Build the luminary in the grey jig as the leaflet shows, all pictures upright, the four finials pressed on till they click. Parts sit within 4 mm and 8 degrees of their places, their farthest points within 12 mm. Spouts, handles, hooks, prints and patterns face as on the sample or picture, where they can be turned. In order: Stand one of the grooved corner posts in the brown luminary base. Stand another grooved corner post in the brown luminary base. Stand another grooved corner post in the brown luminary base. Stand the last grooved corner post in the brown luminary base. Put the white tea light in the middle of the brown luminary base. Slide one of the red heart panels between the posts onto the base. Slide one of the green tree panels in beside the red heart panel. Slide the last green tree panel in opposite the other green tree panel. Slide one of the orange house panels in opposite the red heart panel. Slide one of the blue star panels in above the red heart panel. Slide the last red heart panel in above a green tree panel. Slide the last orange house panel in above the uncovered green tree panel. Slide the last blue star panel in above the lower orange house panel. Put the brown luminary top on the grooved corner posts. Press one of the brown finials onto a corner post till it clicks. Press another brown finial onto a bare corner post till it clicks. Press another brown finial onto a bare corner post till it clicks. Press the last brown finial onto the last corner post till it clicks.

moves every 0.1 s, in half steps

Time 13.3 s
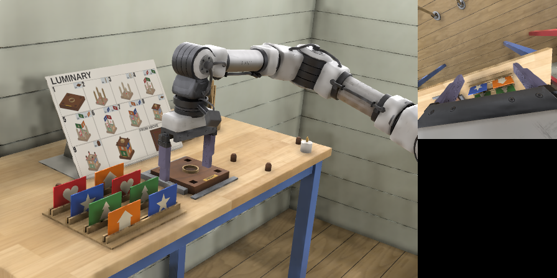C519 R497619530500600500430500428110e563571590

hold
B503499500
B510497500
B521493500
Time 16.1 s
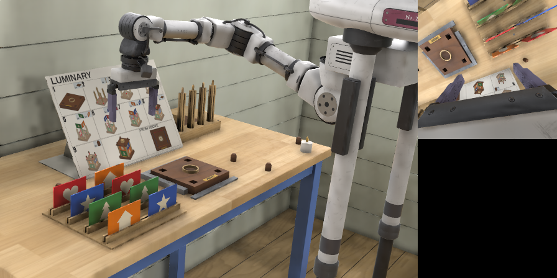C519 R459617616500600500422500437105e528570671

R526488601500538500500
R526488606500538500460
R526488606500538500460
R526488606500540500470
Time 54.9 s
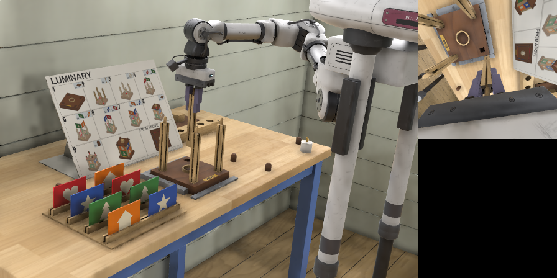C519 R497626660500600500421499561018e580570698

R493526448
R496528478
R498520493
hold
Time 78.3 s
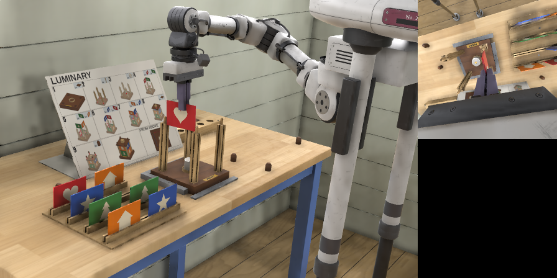C519 R491613623506600496439501421002e550570688

R497504503
R499506501
R500508500
R500510500
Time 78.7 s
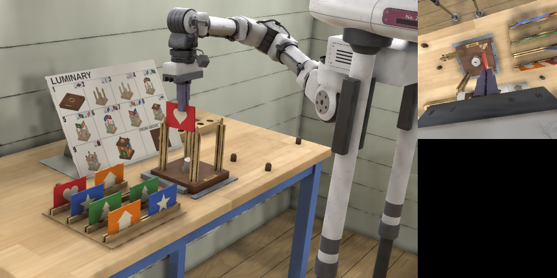C519 R491614624506600495438500421002e551572689

hold
R500502500
hold
hold
R501506499504500504500
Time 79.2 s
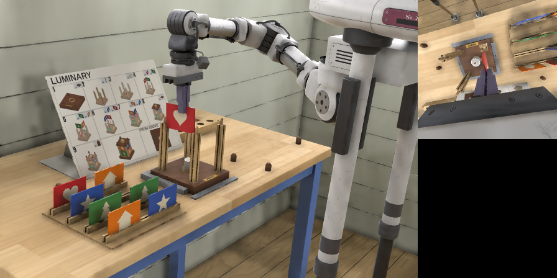C519 R491615624506600495438500421002e551572689

R504512496508500509500
R505522497508500509500
R504534498505500507500
R501562499
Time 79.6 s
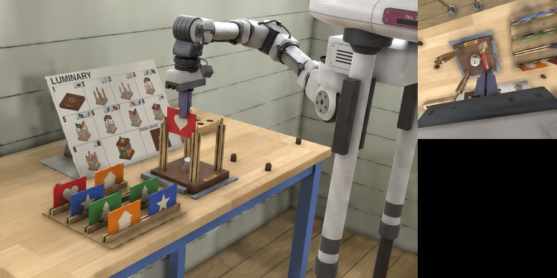C519 R492619623501600499439500421002e552572690

R500586500
R500602503
R501602501
R501582501
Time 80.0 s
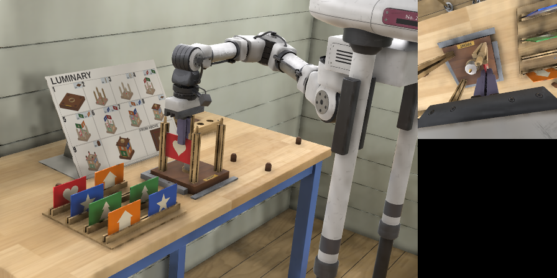C519 R492639623500600499439500421002e551582692

R500556500
R500534500
R500522500
R500510500
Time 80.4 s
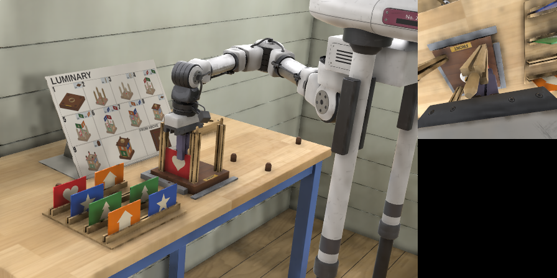C519 R492648623500600499439500421002e551586692

hold
hold
R500502500500500500516
R500500500
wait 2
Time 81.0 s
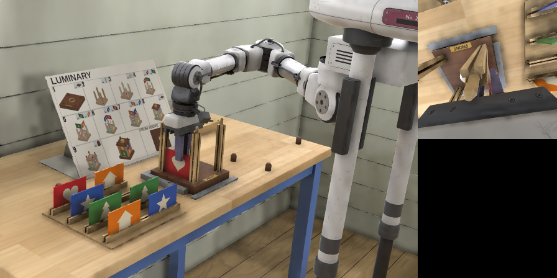C519 R492648623500600499439500421014e551586692

hold
hold
hold
hold
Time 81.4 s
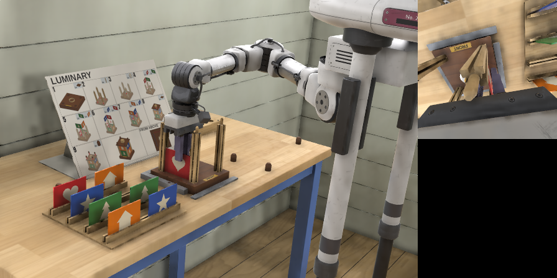C519 R492648623500600499439500421018e551586692

R500484500
R500468500500502500512
R500456500500512500500
R500452500500524500500
